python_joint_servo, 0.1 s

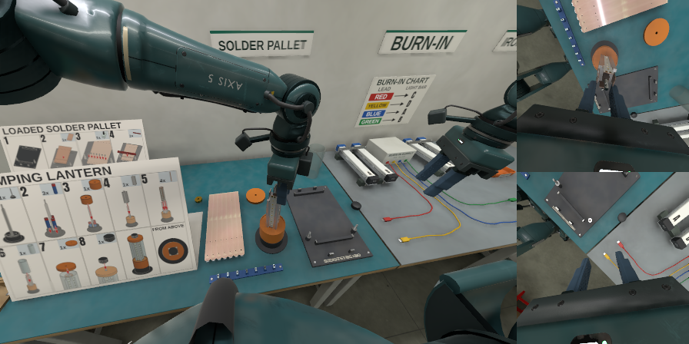R joints 126 98 -105 111 -79 103 -43, 329 -456 999, 8 17 -98, 86 -51 -1, 46. L joints 124 -8 -111 85 -51 70 140, 366 -119 986, -1 -2 -100, 86 -51 0, 25. Torso joints 340. Base. Camera 113 -15 1278, 75 -14 -64, -18 -98 0
right.servo_j([2.196, 1.708, -1.839, 1.929, -1.376, 1.803, -0.756])
right.gripper.move(0.046)
left.servo_j([2.165, -0.144, -1.936, 1.488, -0.890, 1.224, 2.437])
left.gripper.move(0.025)
torso.move(0.340)
base.move(0.000, 0.000, 0.000)

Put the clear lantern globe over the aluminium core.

left.servo_j([2.209, -0.137, -1.900, 1.460, -0.861, 1.286, 2.424])
